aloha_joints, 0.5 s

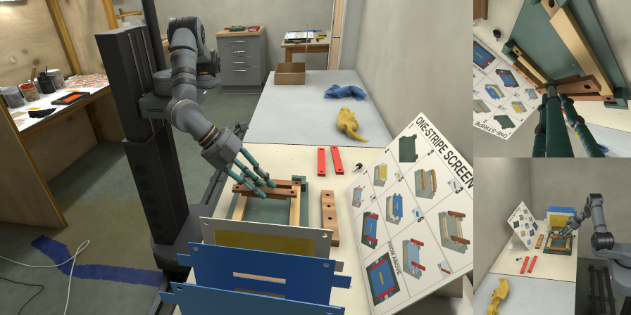R joints 4 75 54 87 42 60 -52, 493 -416 87, 66 5 -75, -75 -4 -66, 30. Torso joints 771. Base. Camera 586 -1038 572, -22 83 -52, 97 22 -7
[0.065, 1.316, 0.948, 1.513, 0.733, 1.040, -0.900, 0.23, 0.771, 0.000, 0.000, 0.000]

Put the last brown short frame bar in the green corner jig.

[0.386, 0.961, 1.104, 1.140, 0.578, 1.117, -0.655, 0.16, 0.771, 0.000, 0.000, 0.000]
